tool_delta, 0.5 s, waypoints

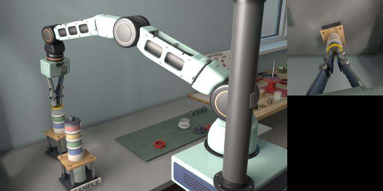R -372 412 1123, -14 98 12, -63 1 -78, 11. Base. Camera 1436, -1 34 94, 100 3 0

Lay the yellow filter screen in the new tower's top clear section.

R505501524500500500497 B500500500
